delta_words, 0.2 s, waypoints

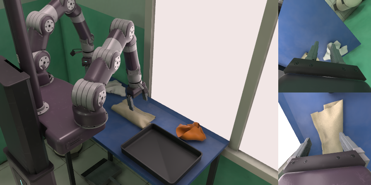R 10 951 1253, 13 99 5, -69 13 -71, 94. L -271 889 1447, 0 100 0, 22 0 98, 41. Base. Camera 1041, 1 58 82, 100 -1 0

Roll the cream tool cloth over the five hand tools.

R left 36 down 5 near 1 tipnear 3 ccw 1 tipleft 7 L right 0 tipaway 1 B500500500
